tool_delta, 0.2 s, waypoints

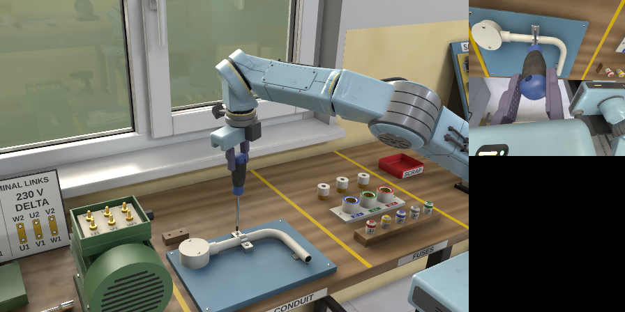R 23 423 898, 6 100 6, 68 -8 73, 32. Base. Camera 651, 0 42 91, 100 -1 0

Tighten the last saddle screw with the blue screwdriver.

R503499500500502479468 B500500500
